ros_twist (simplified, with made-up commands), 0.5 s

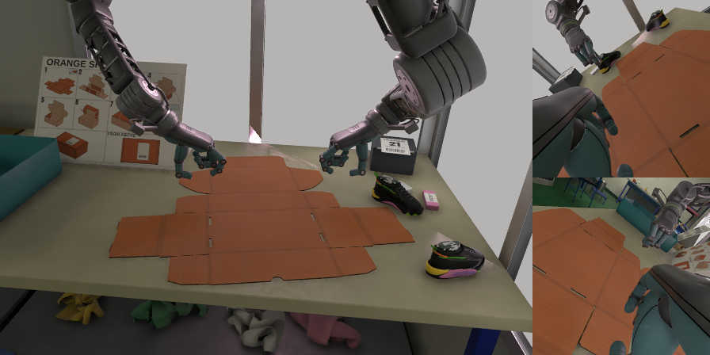R 276 -81 72, -12 5 -99, -91 39 13, 24, tips 16 20 106, 16 74 108, 6 44 74, -10 40 66. L -21 55 68, 12 -4 -99, -91 40 -13, 25, tips 16 -19 107, 16 -74 107, 6 -44 74, -10 -40 66. Base. Camera -333 -773 495, 45 78 -43, 87 -49 4

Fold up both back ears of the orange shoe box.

right_twist: {linear: {x: -0.010, y: -0.002, z: -0.045}, angular: {x: -0.01, y: 0.02, z: 0.06}}
right_gripper: {position: 0.024}
right_thumb: {thumb_x: 0.000, thumb_y: 0.000, thumb_z: 0.000}
right_index: {index_x: 0.000, index_y: 0.000, index_z: 0.000}
right_middle: {middle_x: 0.000, middle_y: 0.000, middle_z: 0.000}
right_ring: {ring_x: 0.000, ring_y: 0.000, ring_z: 0.000}
left_twist: {linear: {x: -0.098, y: -0.002, z: -0.045}, angular: {x: -0.02, y: -0.03, z: 0.06}}
left_gripper: {position: 0.025}
left_thumb: {thumb_x: 0.000, thumb_y: 0.000, thumb_z: 0.000}
left_index: {index_x: 0.000, index_y: 0.000, index_z: 0.000}
left_middle: {middle_x: 0.000, middle_y: 0.000, middle_z: 0.000}
left_ring: {ring_x: 0.000, ring_y: 0.000, ring_z: 0.000}
cmd_vel: {linear: {x: 0.000, y: 0.000}, angular: {z: 0.000}}
